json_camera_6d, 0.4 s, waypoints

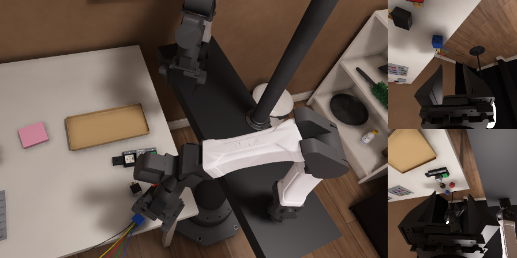R -40 -121 878, -23 87 43, 97 24 4, 75. L -97 224 773, -44 79 43, 84 53 -11, 48. Camera 891, 13 -53 -84
{"right": {"position": [-0.040, -0.121, 0.878], "rotation": [0.071, -0.424, 0.903, 0.969, 0.242, 0.038], "gripper": 0.075}, "left": {"position": [-0.097, 0.224, 0.773], "rotation": [0.315, -0.318, 0.894, 0.843, 0.527, -0.109], "gripper": 0.048}}

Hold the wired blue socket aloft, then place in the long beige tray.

{"right": {"position": [-0.040, -0.121, 0.878], "rotation": [0.071, -0.424, 0.903, 0.969, 0.243, 0.038], "gripper": 0.075}, "left": {"position": [-0.140, 0.213, 0.810], "rotation": [0.368, -0.124, 0.922, 0.783, 0.576, -0.235], "gripper": 0.048}}
